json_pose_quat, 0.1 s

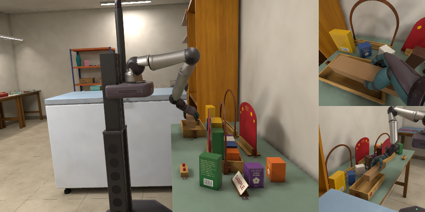R 400 247 137, -2 57 -82, 100 3 -1, 54, tips 16 11 125, 21 80 125, 4 80 125, -13 79 122, -28 90 109. Base. Camera 330 -1430 523, -9 98 -17, 100 8 -5
{"arm": {"position": [0.400, 0.247, 0.137], "rotation": [0.217, -0.664, -0.685, -0.206], "gripper": 0.054, "thumb": [0.016, 0.011, 0.125], "index": [0.021, 0.080, 0.125], "middle": [0.004, 0.080, 0.125], "ring": [-0.013, 0.079, 0.122], "little": [-0.028, 0.090, 0.109]}, "base": [0.000, 0.000, 0.000]}

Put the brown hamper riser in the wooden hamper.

{"arm": {"position": [0.416, 0.308, 0.124], "rotation": [0.218, -0.657, -0.691, -0.208], "gripper": 0.039, "thumb": [0.015, 0.022, 0.124], "index": [0.021, 0.073, 0.125], "middle": [0.004, 0.078, 0.125], "ring": [-0.012, 0.078, 0.122]}}
